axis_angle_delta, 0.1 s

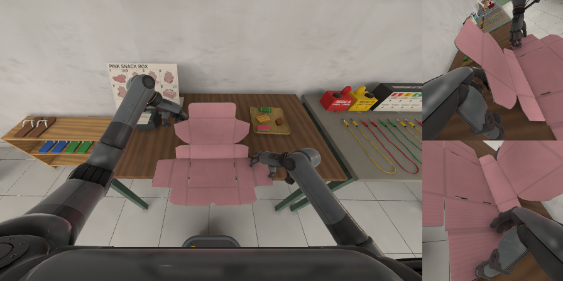R 445 -242 798, 2 0 -100, 65 76 1, 80, tips 18 -2 123, 28 95 125, 6 95 124, -17 95 121. L 602 164 939, -13 -2 -99, -27 96 1, 29, tips 17 -15 108, 27 -78 109, 6 -44 75, -13 -40 67. Base. Head 0 52. Camera 121 2 1426, 63 0 -78, 0 -100 0

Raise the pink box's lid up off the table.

right position: -0.1 -0.1 -1.7; rotation: -0.21 0.90 -0.38 2.0; gripper: 8.5; thumb: 0.4 0.2 0.0; index: 0.0 0.0 0.1; middle: 0.0 1.3 0.1; ring: 0.0 -0.1 0.0
left position: -0.5 -1.0 -1.7; rotation: -0.27 0.27 -0.92 9.2; gripper: 2.9; thumb: 0.0 0.0 -0.1; index: 0.0 0.0 0.0; middle: 0.0 0.0 0.0; ring: 0.0 0.0 0.0
base: 0.0 0.0 0.0
